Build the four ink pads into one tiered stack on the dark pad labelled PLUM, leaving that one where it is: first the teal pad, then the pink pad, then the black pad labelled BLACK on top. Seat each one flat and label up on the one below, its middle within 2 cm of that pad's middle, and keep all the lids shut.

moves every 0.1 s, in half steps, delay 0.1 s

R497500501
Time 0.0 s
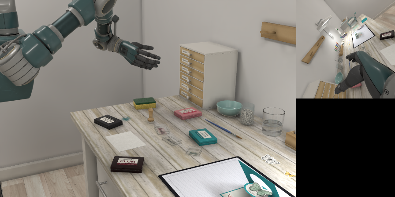C519 R504579617594523524520518404096t515488623i521606624m504606625r487607622l472604602e457519565

hold
Ri501500500r500489501l500498501
R498498499i502500500m501500500r500458494l502476507
Ri502500500m502500500r502437467l506446496
Rm502500500r503450448l507439468
Rr502478457l505462455
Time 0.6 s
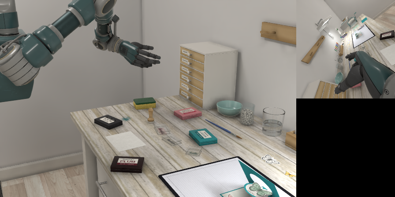C519 R504579617594524524520518404096t515488623i523605624m505606625r488549602l476562605e457519565

Rl501489465
Rl500500486
Rr500500498l501500496
R499500497502502501500r500500498l501500498
R508508491508506507500r500500498
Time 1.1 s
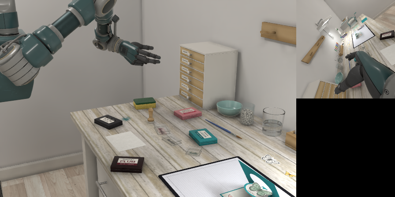C519 R504579617594524524520518404096t515488623i523606624m506606625r490539569l479538562e457519565

R519522479519512515500r500500498e515502481
R532540463533522523500l500501499e523502467
R539554451548532532500e534504452
R542570441562544540500r500501499e544510435
R543578437576558545500l500501499e549514422
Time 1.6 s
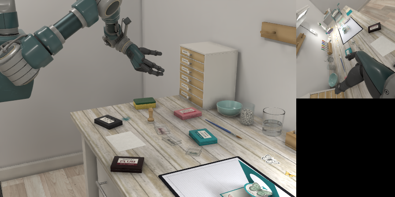C519 R511588609592536515497545411096t515488623i523606624m506606625r490540567l479539560e462520559

R539582439588570548500e550520409
R534576448597584548500e549524397
R534566460604598547500e545530388
R543548469607610547500e539536382
R558528475606618544500e531542380
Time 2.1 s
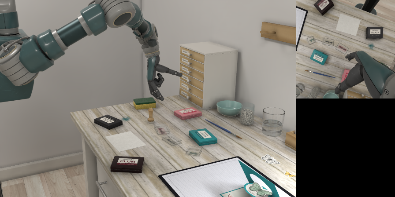C519 R520608595574567495433574494096t515488623i523606624m506606625r490540566l479539559e473524536

R576506472604622540500e521544381
R595490462598622537500e512546385
R609478445590618535500e504548392
R612474428581610532500e498546402
R607474416570600526500e494542414
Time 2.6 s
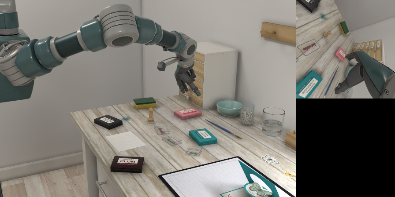C519 R541609585542591502473510596096t515488623i523606624m506606625r490540566l479539559e478534507

R595476414560584520500e490536428
R575482421547566515500
R552490437531548511500
R527494465518528505500
R509496489
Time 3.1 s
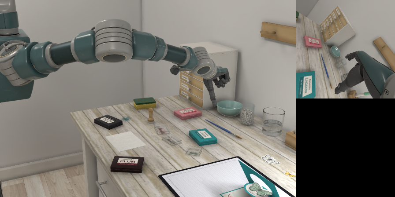C519 R561605567533593518535470589096t515488623i523606624m506606625r490540566l479539559e475541490

hold
hold
hold
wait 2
R496496500
R495496502
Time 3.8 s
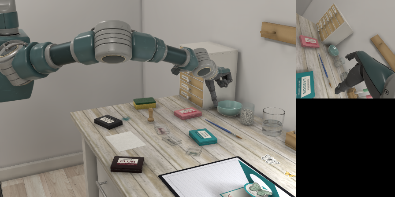C519 R562605566534592519537469588096t515488623i523606624m506606625r490540566l479539559e475542490

R495496502
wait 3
R496498502
R496496507503500499500
R496494519505500498500
R497492530509500496500
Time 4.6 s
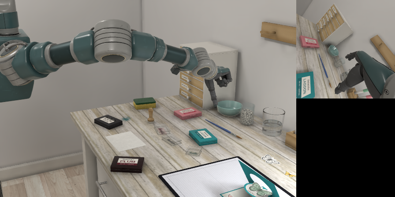C519 R562604567534592519537468588096t515488623i523606624m506606625r490540566l479539559e475541489

R497488542513498494500
R496486551516498493500
R497482558518500492500
R498480565523502492500e513532514
R499476566526504491500
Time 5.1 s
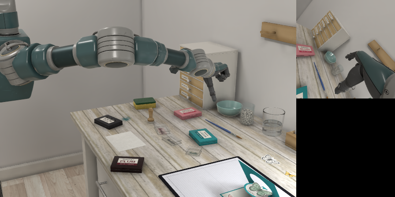C519 R562602578538588530534457584096t515488623i523606624m506606625r490540566l479539559e477546491

R500476564527508492500
R500474560529512493500
R503474555530514496500
R506476547528518500500
R510482535526522503500e507562511
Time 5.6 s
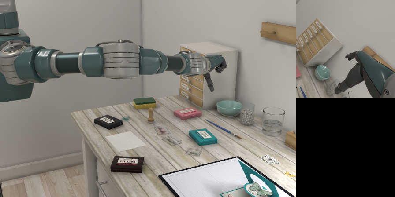C519 R563596594545577546538437568096t515488623i523606624m506606625r490540566l479539559e480556494

R510490524524524507500
R512502507523526513500e502578508
R514508496521528516500e500576509
R512520484515528522500e496576507
R508528474511528525500e491572504
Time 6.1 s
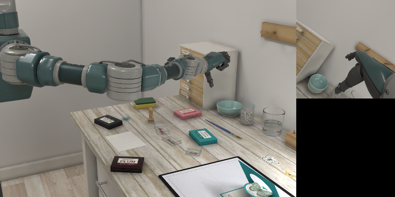C519 R567594599549571550556430544096t515488623i523606624m506606625r490540566l479539559e481572496

R504542465508524530500e487572502
R498550460508522534500e484570500
R493556455504518537500e480568498
R486558451504514537500e478562494
R478560449502510538500e474560492
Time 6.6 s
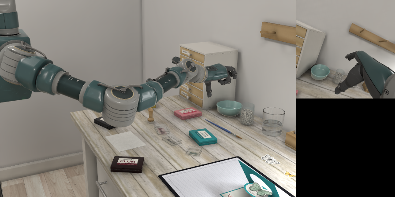C519 R568606589539580547580446525096t515488623i523606624m506606625r490540566l479539559e477590496

R472560448502504538500e473556491
R467556449503500536500e471554490
R464552450505498532500e469550489
R460546452504496530500e471546490
R461540455503494527500e471540490
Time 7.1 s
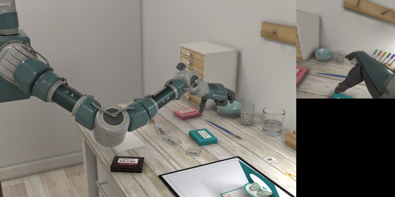C519 R560621576514587548594473521096t515488623i523606624m506606625r490540566l479539559e470604493

R464534459505492524500e475534491
R466528462505492519500e475528491
R469522466505494516500e479524493
R472516473504494514500e482518495
R477512480503494511500e487514495
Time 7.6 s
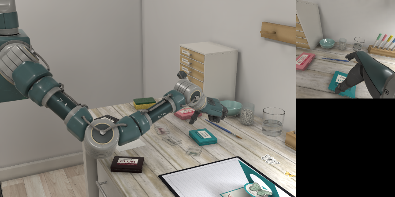C519 R551629565494585552596491526096t515488623i523606624m506606625r490540566l479539559e463612490

R483508486503496506500e490510497
R489504491502498504500e494506499
hold
hold
R497498501
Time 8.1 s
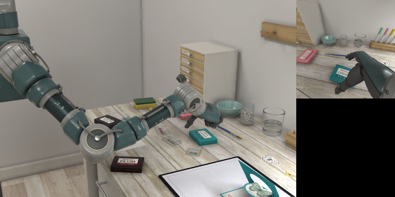C519 R547632562488583554596496529096t515488623i523606624m506606625r490540566l479539559e460615489

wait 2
R497500501
R495504502
R494508503498498499500
R495510502
R496510502
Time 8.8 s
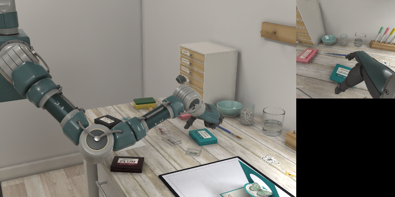C519 R547633562488584553596496529096t515488623i523606624m506606625r490540566l479539559e460615489

R497510501
R497510501
R497512501
R497512501
R497510501
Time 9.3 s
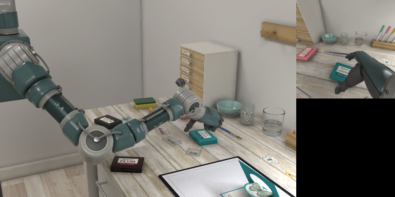C519 R547636562488584553595496529096t515488623i523606624m506606625r490540566l479539559e459616489

R497510501
R497510501
R497512501
R497510501
R499510502
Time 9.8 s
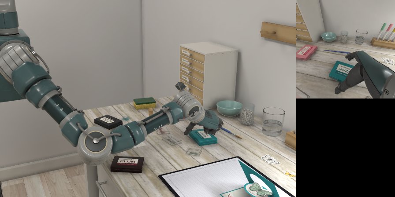C519 R547639562488584553596496529096t515488623i523606624m506606625r490540566l479539559e459617489

R499510502
R497510501
R497510501
R497510501
R497510501
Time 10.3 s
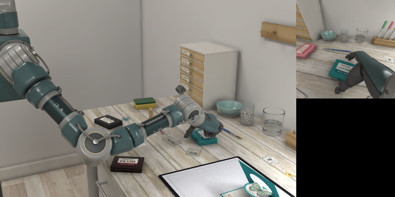C519 R547642562488584553595495529096t515488623i523606624m506606625r490540566l479539559e458618490

R497510501
R497508501
R497508501
R497506501
R497508501
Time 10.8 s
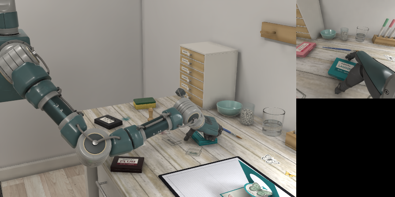C519 R547645562488584553596496529096t515488623i523606624m506606625r490540566l479539559e458619490

R497508501
R497498501
hold
hold
hold
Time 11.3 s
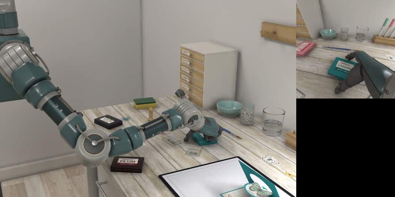C519 R547645562488584553596495529096t515488623i523606624m507606625r490540566l479539559e457619490

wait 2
Rt500501500i500497501m499499500
Rt500506501i500490501m500493500
Rt500512501i500486501m500488500
Rt500514501i501488500m500487500
Rt500512500i501489500m500487500
